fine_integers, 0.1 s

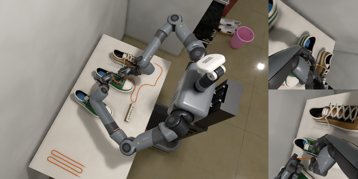R 508 -20 146, 63 72 -29, 31 -58 -75, 4, tips 17 32 108, 25 61 109, 6 44 75, -13 40 67. L 551 -1 174, -28 -95 -13, -53 4 85, 0, tips 17 -39 108, 24 -50 109, 6 -45 64, -14 -43 56. Base. Camera 324 526 1452, 3 -35 -93, -92 -38 11
50825,-1951,14591,-19808,508,-9384,352,1725,3220,10768,2520,6074,10899,560,4369,7505,-1309,4001,6662,55070,-147,17427,15599,-6898,1935,0,1677,-3939,10818,2419,-5024,10949,560,-4502,6358,-1361,-4329,5610,0,0,0

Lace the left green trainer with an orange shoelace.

50967,-1958,14704,-19566,975,-9406,370,1656,3201,10699,2528,6065,10903,560,4371,7517,-1332,4025,6584,55071,-152,17399,15607,-6901,1934,0,1767,-4523,10563,2320,-4445,10590,560,-4511,6360,-1341,-4338,5611,-13,0,0
